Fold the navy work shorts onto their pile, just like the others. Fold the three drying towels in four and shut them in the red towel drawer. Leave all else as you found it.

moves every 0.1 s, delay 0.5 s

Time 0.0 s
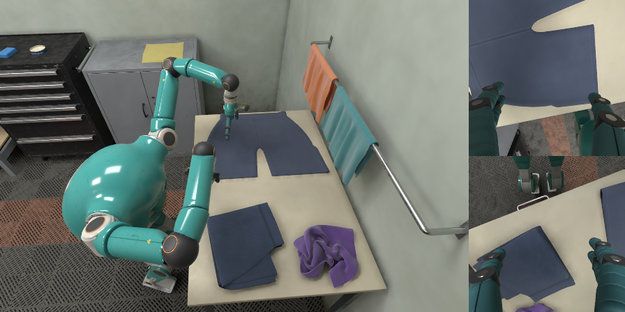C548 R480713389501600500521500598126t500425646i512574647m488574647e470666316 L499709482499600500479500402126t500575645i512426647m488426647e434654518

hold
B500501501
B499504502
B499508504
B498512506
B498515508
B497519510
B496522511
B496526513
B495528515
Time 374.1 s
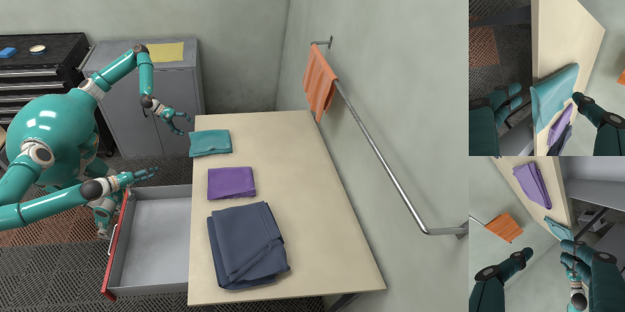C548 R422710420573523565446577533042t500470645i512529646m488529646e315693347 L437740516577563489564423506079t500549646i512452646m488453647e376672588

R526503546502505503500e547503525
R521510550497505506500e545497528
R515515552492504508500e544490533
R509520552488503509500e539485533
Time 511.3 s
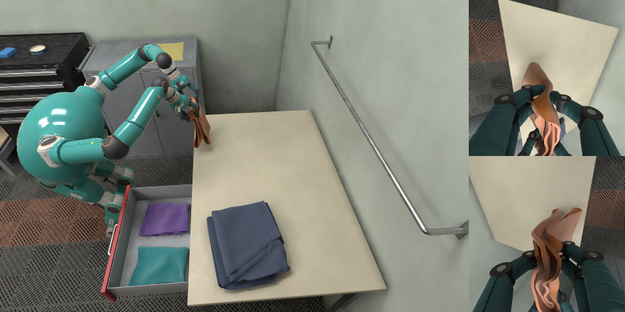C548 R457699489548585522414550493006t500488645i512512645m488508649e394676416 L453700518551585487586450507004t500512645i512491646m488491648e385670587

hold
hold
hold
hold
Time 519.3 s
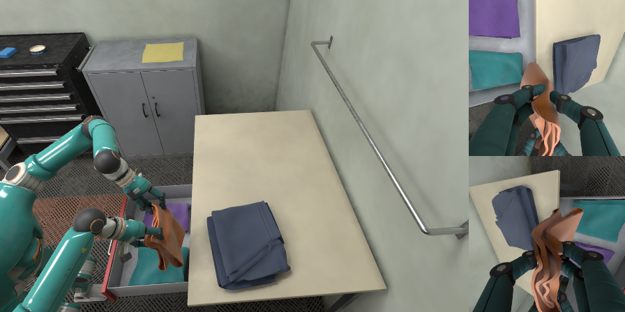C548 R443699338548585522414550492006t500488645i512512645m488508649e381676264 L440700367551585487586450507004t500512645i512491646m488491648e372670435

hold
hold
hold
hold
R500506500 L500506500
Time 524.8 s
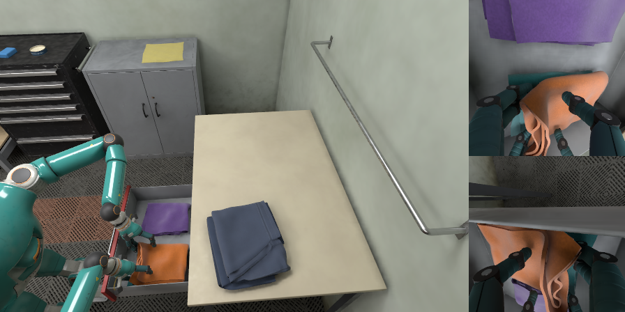C548 R413773335538591515408539492046t500468645i512531647m488531646e382711253 L410774364540590483592461507045t500532646i512469647m488469646e373701445

R498498500500500501500 L498498500500500501500
R497498500500500502500 L498498500500500501500
R497498500 L498497500500500501500
R498497500500500501500 L498497499500500501500
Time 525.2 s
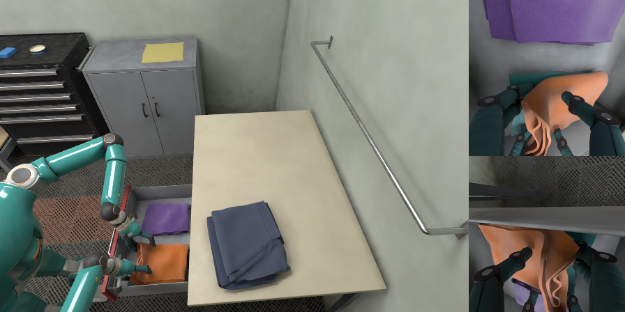C548 R413773335538591515408539492045t500469645i512530647m488530646e382711253 L410774364540590483592461507044t500532645i512470647m488470647e373701445

R498497500500500501500 L498498499500500502500
R498497500 L497497499
R497497500500500502500 L497496500499500502500
R496494500499500503500 L496494500499500502500
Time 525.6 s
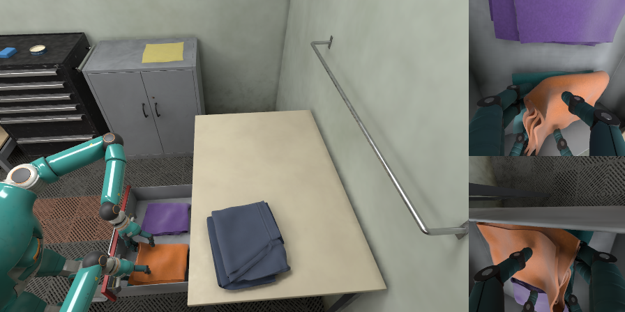C548 R412772335535592515407537492044t500469645i512530647m488530646e382710253 L408773364538591483592462507044t500532645i512470647m488470647e372700445

R496490500499500503500 L496490500500500502500
R496486500500500502500 L496486499500500503500
R497482499500500502500e500486499 L496482499500500503500
R497478499500500502500 L497478500
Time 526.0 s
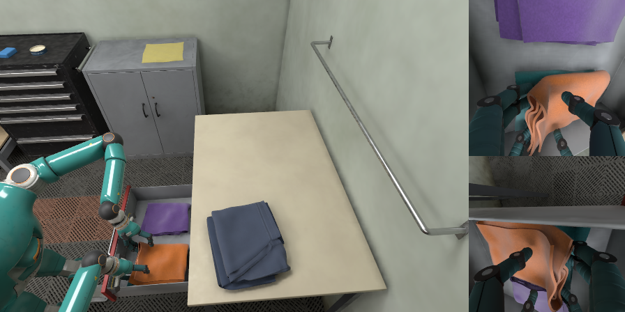C548 R411771335534593515407536492044t500469645i512530647m488530646e382710253 L407772364536591482593464507044t500532645i512470647m488470647e372699446

R498474500 L498474500
R499471500500500500500 L499471500
R500468500500500499500 L499468500500500499500e495481502
R499467500500500497500 L498467500500500498500e495481501
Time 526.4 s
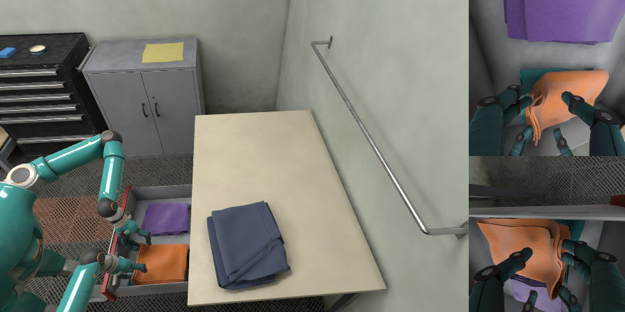C548 R409766335531594515406532492044t500469645i512530647m488530646e382706253 L406767364533593482594468508044t500532645i512470647m488470647e372696446

R498467500500500496500 L498467500500500496500e494482502
R497470500500500496500 L496470500500500495500
R495476499500500496500 L494476500501500496500
R495483499500500496500 L495483500501500497500
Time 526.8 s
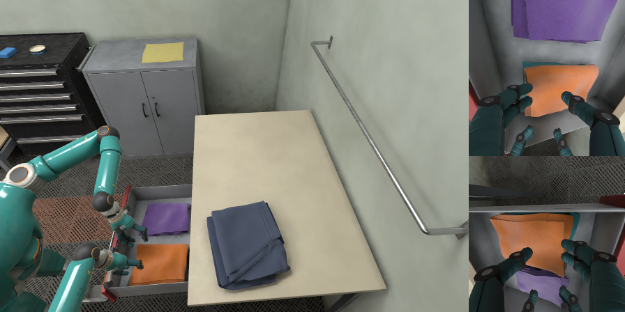C548 R408752335530594515405532492044t500469645i512530647m488530646e382699252 L405754364533593482594468508044t500532645i512470647m488470647e370689447

R497493500
hold
hold
hold
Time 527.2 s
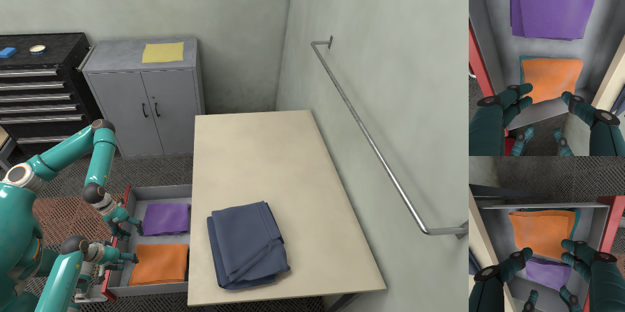C548 R407740335536592515408537492044t500469645i512530647m488530646e381692252 L403741364539591482592462508044t500532645i512470647m488470647e368682448

hold
R491500502500500501500 L499498503
R481501504 L499497507
R471501506499500501500 L499495511500500499500
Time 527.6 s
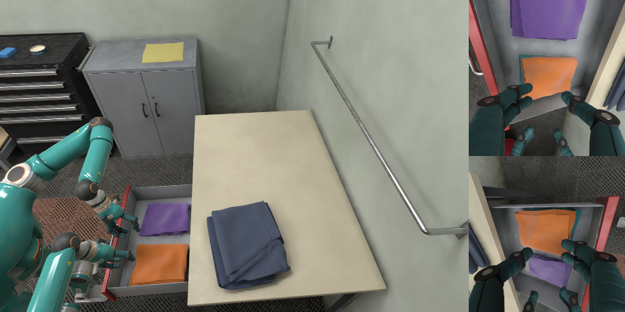C548 R406738335538591515408539492044t500469645i512530647m488530646e381691252 L403739364540590483592461508044t500532645i512470647m488470647e367681448

R465503508498501502500 L499495514
R463504508498501503500e505493517 L499494516500500499500
R464506508498501503500e504494519 L499494517
R464509508498501502500 L499493517
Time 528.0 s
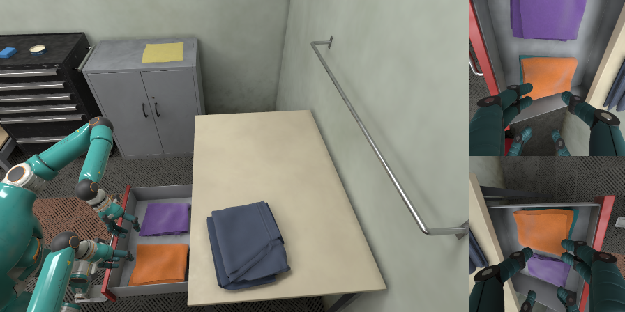C548 R401738336537592515408538492044t500469645i512530647m488530646e381691253 L403738366540590483592461508044t500532645i512470647m488470647e366681449

R463512509498500502500 L499493516500500499500
R465519509497500502500 L499495517
R469523510 L499493517
R478528508498501500500 L499494516500500499500
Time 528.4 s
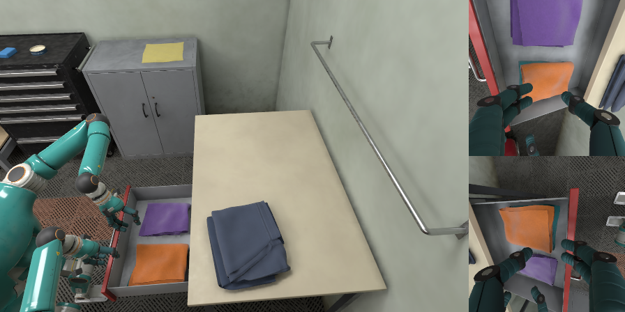C548 R387740339534593512407535493044t500469645i512530647m488530646e383689259 L402736372541590483591460508044t500532645i512470647m488470647e361681454

R486531505 L499494514
R493535504500500499500 L500495513
R496538504500500498500 L500495511
R499536503500500497500 L499497509
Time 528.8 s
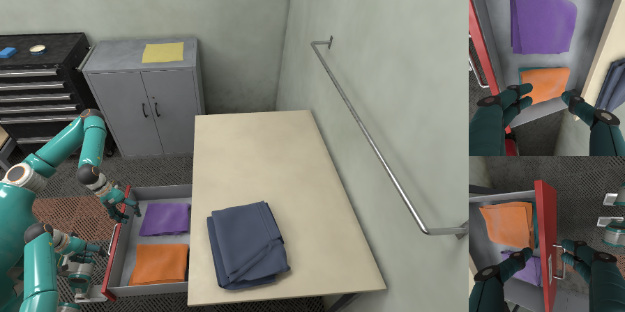C548 R371749344533594509406533492044t500469645i512530647m488530646e386691271 L402733380542589482591459508044t500532645i512470647m488470647e354680460

R501532502501500497500 L500497507
R502524500501500498500 L500498504501500499500
R503517499500500498500 L500499503
R502509500 L500500501500500500500
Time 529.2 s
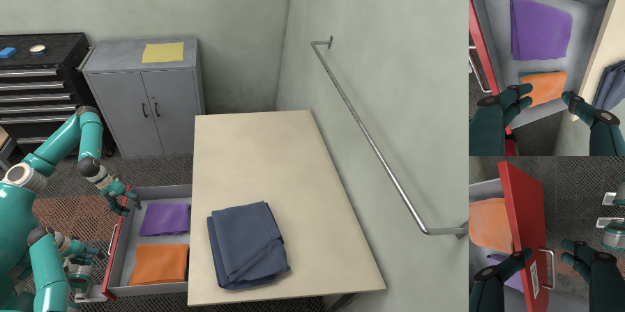C548 R368762345534594508407535492044t500469645i512530647m488530646e387701277 L402731384542589482591458508044t500532645i512470647m488470647e348679464

hold
L500500500
hold
hold
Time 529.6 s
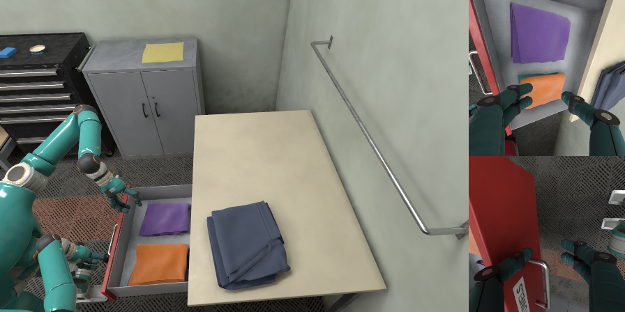C548 R369773346538592508408538492044t500469645i512530647m488530646e387708279 L402730387543589483590457507044t500532645i512470647m488470647e346679465

hold
R504500500501500499500
R507500500501500498500
R509501501500500497500
R511501501500500497500
R514501501500500497500
R516502501500500497500
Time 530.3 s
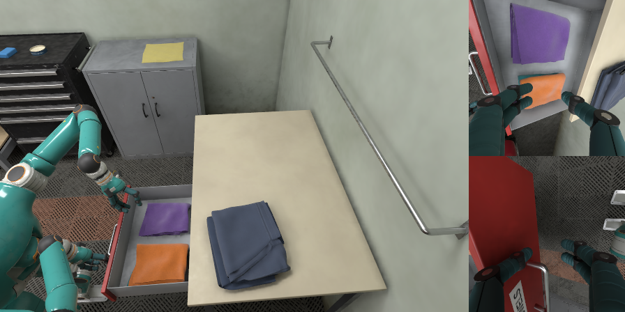C548 R370774346539592509409540493044t500469645i512530647m488530646e386709278 L402730387543589483590458507044t500532645i512470647m488470647e346679465

R519502502500500496500
R521502502501500495500t500499500
R524502502501500494500
R525502502500500494500t500497501
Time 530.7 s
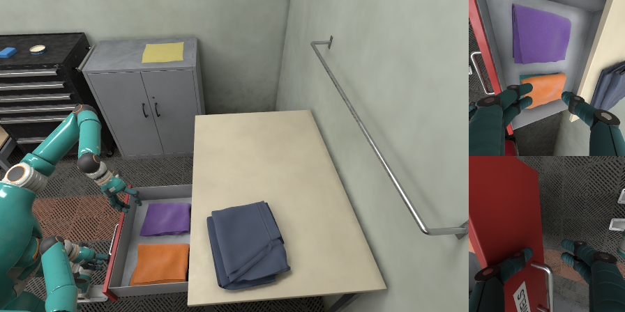C548 R374774346543590509410543492043t500470645i512530647m488530646e386708278 L401730387543589483590458507044t500532645i512470647m488470647e346679465

R528502503500500493500t500495501
R530503503501500493500
R531503503501500493500t500493501
R531502503501500492500t500493502
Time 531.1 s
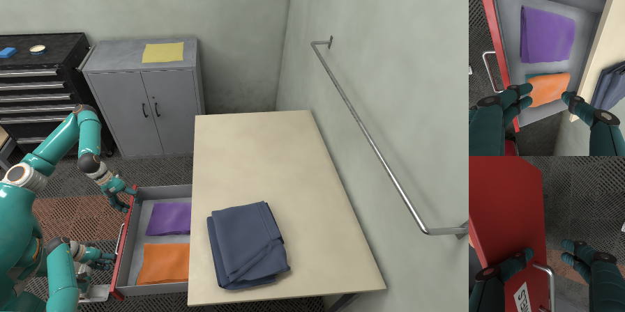C548 R382775347549586510414550493041t500472645i512530647m488530646e386708276 L401730387543589483590458507044t500532645i512470647m488470647e346679465

R531502503501500492500
R531502502501500492500t500493502
R532502503501500492500t500493501e501498500
R532502503501500492500
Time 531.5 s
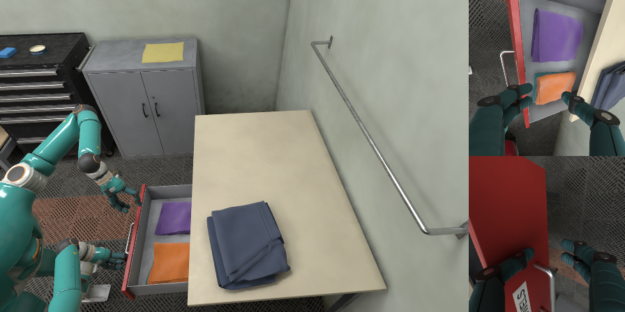C548 R394776348558581510419558493042t500472645i512530647m488530646e386708275 L401730387543589483590458507044t500532645i512470647m488470647e346679465

R531502503501500492500
R531502502501500492500
R531502502500500492500t500494501
R531502502501500492500t500494501
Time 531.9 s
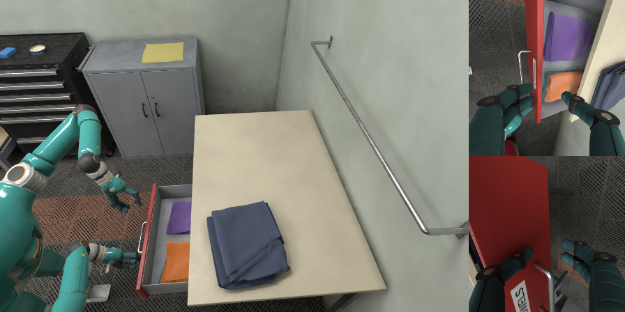C548 R407776349567574511426567494043t500470646i512530647m488530646e386708275 L401730387543589483590458507044t500532645i512470647m488470647e346679465

R530502503501500492500
R530502503501500492500
R529502503501500493500
R527502502501500493500
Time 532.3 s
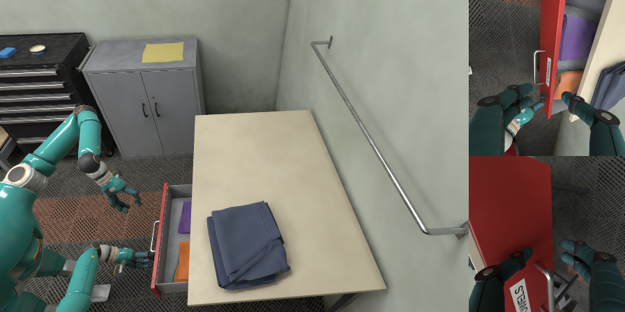C548 R420777350575566511435575494044t500469646i512530647m488530646e386709275 L401730387543589483590458507044t500532645i512470647m488470647e346680465

R526502502500500494500
R525502502500500495500
R523501502501500497500t500495500e500501506
R520501502
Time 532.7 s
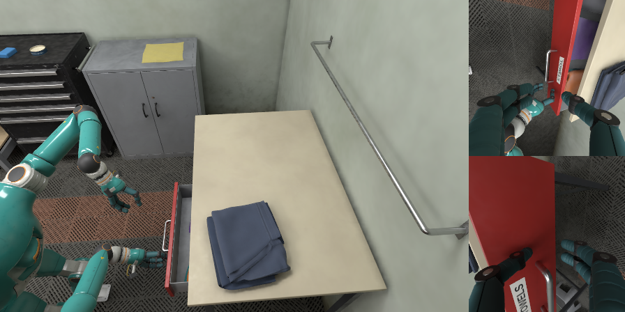C548 R433778351582557512444582495045t500469646i512530647m488530646e386712277 L402730387543589483590458507044t500532645i512470647m488470647e346680465

R519500502500500499500
R517499502t500496500
R515499501t500497501
R514500501
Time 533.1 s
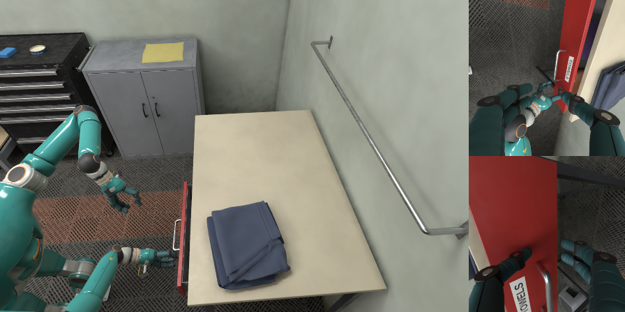C548 R443778352585550512450586496046t500467646i512530647m488530646e386714279 L402730387543589483590458507044t500532645i512470647m488470647e346680465

R512500501
R509501501t500497501 L500500500
R507500501
R505500500t500498500
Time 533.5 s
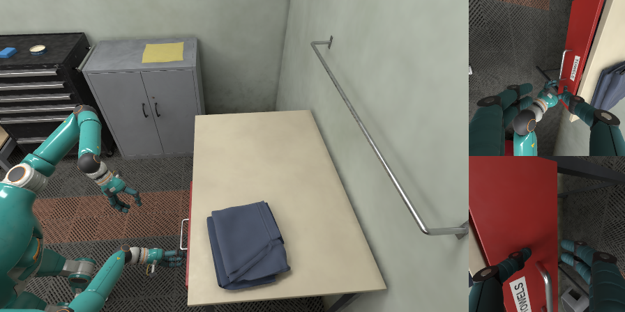C548 R451778352586550512451587496046t500468645i512530647m488530646e386714281 L402730387543589483590458507044t500532645i512470647m488470647e346680465

R503500500t500499500
hold
R501501500
hold
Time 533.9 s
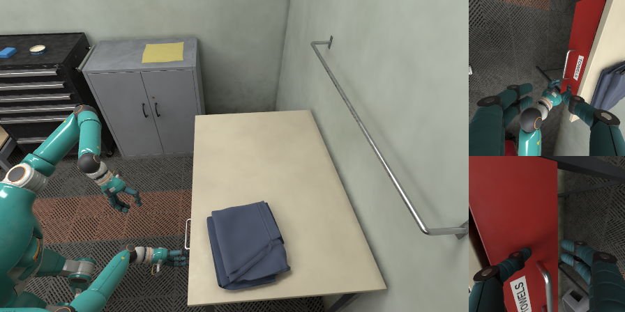C548 R455778353586550512451587496046t500467646i512530647m488530646e386715282 L401730387543589483590458507044t500532645i512470647m488470647e346680465

R501501500t500499501
R502501500
R503501500
hold
R503501500
hold
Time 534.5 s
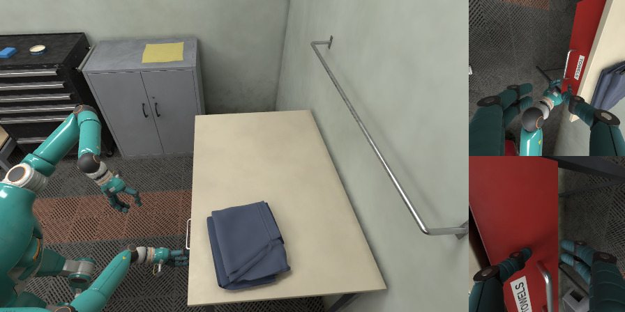C548 R455778353586549512451587496045t500468645i512530647m488530646e386715282 L401730387543589483590458507044t500532645i512470647m488470647e346680465

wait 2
R494502499500500502500t500488500i500508500m500508500 Lt500508500i500491500m500492500
R486501498500499503500t500477499i500516499m500516500 L500499501t500517500i500483500m500483500
R477498497500499503500t500474499i500523500m500523500 L499498501500500499500t500524500i500476500m500476500
R472494495501499503500t500474500i500525500m500525500 L499498501t500524500i500474499m500473500
R472492493501499504500t500484500i500521500m500520500e501487485 L499498501500500499500t500519500i500480499m500480500
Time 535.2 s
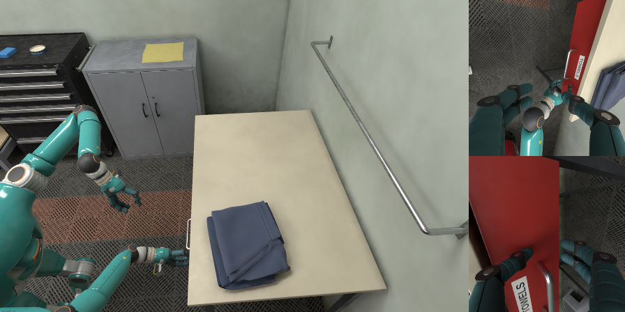C548 R456778353586549512451587496043t500470645i512530647m488530646e386715282 L401730387543589483590458507044t500532645i512470647m488470647e346680465

R475490491500499506500m500513499 L499498501m500488499
R477486490500498507500t500497500 L499498501t500506499
R478481488501498507500m500503500 L499499501500500499500t500503500
R479477487501498507500t500499500 L500499501t500501500
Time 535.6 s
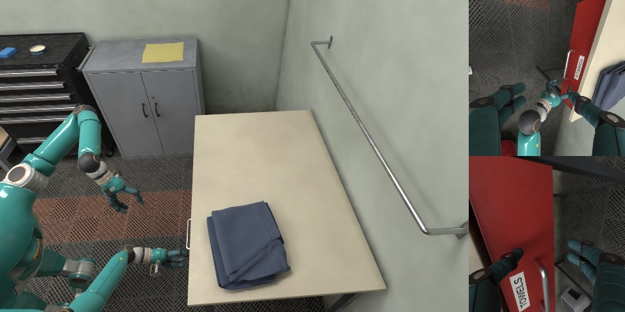C548 R447777352584552514448585496094t500442646i512552647m488552647e386713278 L401729387544588483590457507091t500555646i512446647m488446647e345679465

R480475487500499507500 L500499501
R482474486500499507500 L500498501
R483474485501499507500 L499498501500500499500
R485474485501498506500 L499498501
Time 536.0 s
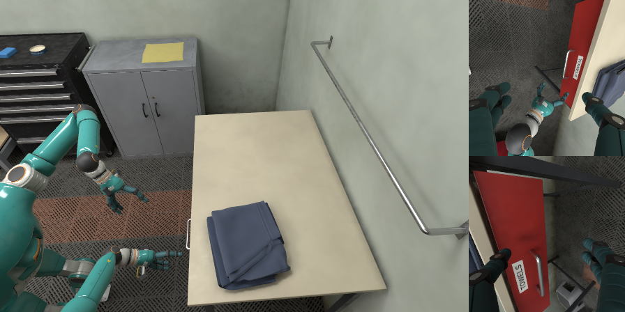C548 R438772348579559516441581495114t500434646i512565647m488565646e386705270 L401729388544588483590456507113t500566646i512435647m488435647e344679466

R486475485500498506500 L499499501
R487476485500499506500 L500499501
R487476485500500506500 L500499501
R487476484500500506500e488477483 L499499501501500499500
